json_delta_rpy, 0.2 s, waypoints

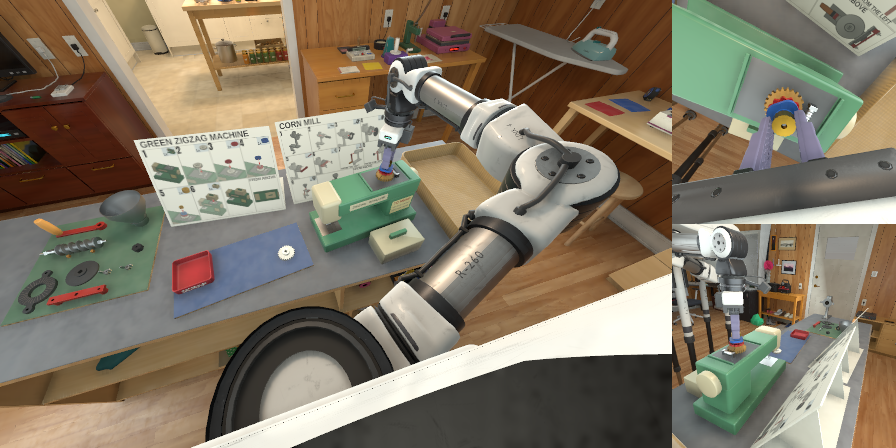R 718 -322 256, 0 1 -100, 71 -71 0, 24. Base. Camera 241 -21 672, 57 -17 -80, -29 -96 0

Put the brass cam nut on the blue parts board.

{"arm": {"position": {"x": 0.0, "y": 0.1, "z": 2.0}, "rotation": {"roll": 0.0, "pitch": -0.2, "yaw": 34.9}, "grip": 0.00}, "base": {"forward": 0.0, "left": 0.4, "turn_left": 0.0}}
